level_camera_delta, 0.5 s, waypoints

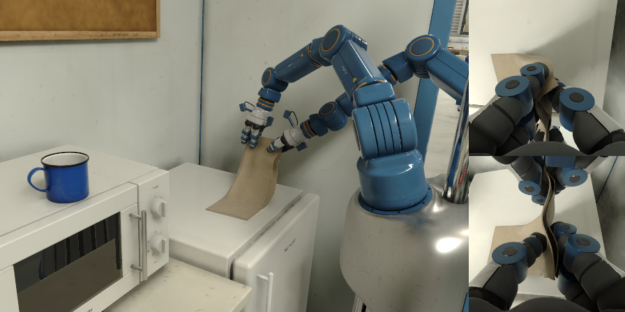R 153 400 1347, -76 58 28, 47 21 85, 0, tips 0 -11 118, 15 12 121, -15 10 120. L 77 391 1394, -31 95 -6, 48 21 86, 0, tips 0 5 116, 20 -7 119, -18 -9 120. Camera 1426, 1 31 95, 100 -5 0

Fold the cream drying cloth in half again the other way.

R496515494516499491500t500519486i500483490m500484491 L494515493516499491500t500484487i495513492m502517490
